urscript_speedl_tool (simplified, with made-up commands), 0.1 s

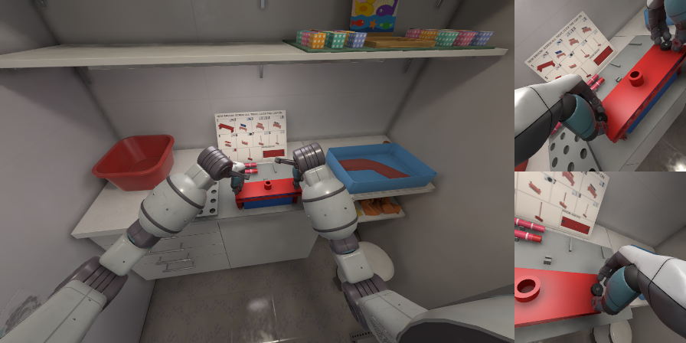R 184 559 551, 0 100 -1, 35 1 94, 38, tips 21 30 153, 30 90 155, 6 86 154. L -84 558 514, 0 100 -1, -21 -1 -98, 19, tips 21 -37 153, 29 -78 155, 6 -74 154. Base. Head -8 42. Camera 1551, 0 67 74, 100 0 0

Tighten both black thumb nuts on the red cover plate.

right: speedl(in_tool([0.018, -0.004, 0.000, -0.11, -0.06, -0.35]), a=5)
right: rq_move(174)
right: set_thumb([0.000, 0.000, 0.000])
right: set_index([0.000, 0.000, 0.000])
right: set_middle([0.000, 0.000, 0.000])
left: speedl(in_tool([0.000, 0.000, 0.000, 0.00, 0.00, 0.00]), a=5)
left: rq_move(249)
left: set_thumb([0.000, 0.000, 0.000])
left: set_index([0.000, 0.000, 0.000])
left: set_middle([0.000, 0.000, 0.000])
set_base([0.000, 0.000, 0.00])
set_head([0.00, 0.00])
